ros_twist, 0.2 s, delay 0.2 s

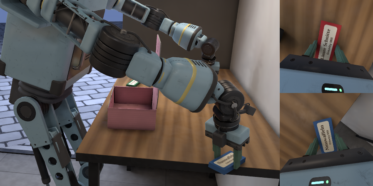R 592 -288 19, 15 21 -97, 80 -60 -1, 53. L 540 475 18, -1 26 -96, 100 1 0, 57. Base. Camera 470 -1137 480, -15 94 -32, 98 18 5

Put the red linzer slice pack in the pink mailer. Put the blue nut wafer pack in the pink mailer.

right_twist: {linear: {x: -0.136, y: 0.000, z: 0.144}, angular: {x: -0.10, y: 0.04, z: -0.30}}
right_gripper: {position: 0.051}
left_twist: {linear: {x: -0.001, y: 0.001, z: 0.175}, angular: {x: 0.00, y: 0.00, z: 0.00}}
left_gripper: {position: 0.055}
cmd_vel: {linear: {x: 0.000, y: 0.000}, angular: {z: 0.00}}
